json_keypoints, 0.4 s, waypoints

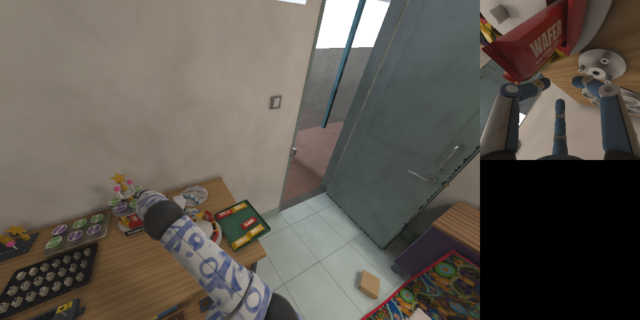R 635 29 87, 3 -71 -71, 97 18 -14, 41, tips 0 -26 146, 26 15 147, -25 15 147. Base. Camera 34 107 771, 72 -42 -56, -50 -87 1
{"arm": {"points": [631.5, 113.5, 171.7, 605.2, 23.1, 91.3, 664.7, 34.3, 82.5], "thumb": [0.0, -26.0, 146.0], "index": [26.2, 15.4, 146.7], "middle": [-25.2, 15.0, 146.7]}, "base": [0.0, 0.0, 0.000]}

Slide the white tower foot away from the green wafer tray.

{"arm": {"points": [612.9, 25.1, 154.3, 603.9, -81.1, 90.6, 638.9, -42.2, 53.3], "thumb": [0.0, -29.4, 146.8], "index": [25.1, 14.8, 146.7], "middle": [-25.8, 14.4, 146.9]}, "base": [0.0, 0.1, 0.000]}
